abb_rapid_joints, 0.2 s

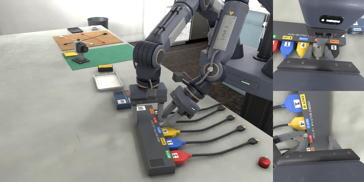R joints -24 79 -16 41 -3 68 136, 628 13 38, -2 0 -100, 91 -42 -2, 70. L joints -43 69 -44 103 -46 -27 53, 578 39 24, 59 -27 -76, -41 -91 0, 39. Torso joints 524. Camera 1000 504 488, -48 -72 -49, -84 55 1
T_ROB_R: MoveAbsJ [-24.3,78.8,-15.6,41.5,-3.2,68.2,136.3], vmax, fine, tool0;
T_ROB_R: g_MoveTo 69.8;
T_ROB_L: MoveAbsJ [-42.7,69.0,-43.5,103.0,-45.5,-27.3,52.7], vmax, fine, tool0;
T_ROB_L: g_MoveTo 38.9;
Set_torso [524.0];

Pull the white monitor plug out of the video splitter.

T_ROB_R: MoveAbsJ [-24.1,78.9,-15.9,41.3,-3.6,67.4,136.3], vmax, fine, tool0;
T_ROB_R: g_MoveTo 50.1;
T_ROB_L: MoveAbsJ [-43.0,67.5,-43.4,105.5,-47.4,-26.5,52.4], vmax, fine, tool0;
T_ROB_L: g_MoveTo 24.5;
